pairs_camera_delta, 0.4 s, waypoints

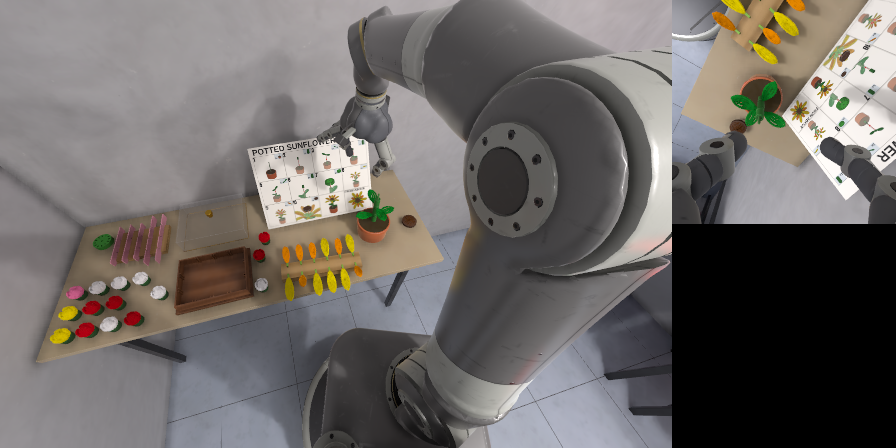R 70 -169 672, 1 45 89, -72 -61 32, 71, tips 0 -48 176, 30 125 157, 0 46 178, -30 125 157. Base. Camera 811, 0 -59 -81

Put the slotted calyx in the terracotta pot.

position x=+1 y=+1 z=-1 rotation rx=+0.3 ry=+0.1 rz=+0.0 grip=+1 thumb thumb_x=+0 thumb_y=+0 thumb_z=+0 index index_x=+0 index_y=+0 index_z=+0 middle middle_x=+0 middle_y=+0 middle_z=+0 ring ring_x=+0 ring_y=+0 ring_z=+0 | base forward=-99 left=-8 turn_left=+9.5
